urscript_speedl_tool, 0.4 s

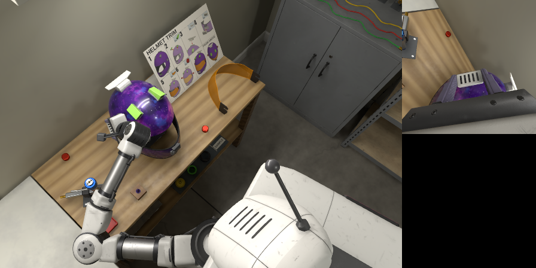R -271 1033 526, -55 71 43, -34 -66 67, 55. Base. Camera 2083, 5 89 44, 100 -5 0

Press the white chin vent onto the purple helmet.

speedl(in_tool([-0.079, -0.041, -0.109, 0.01, -0.02, -0.69]), a=5)
rq_move(149)
set_base([0.000, 0.000, 0.000])
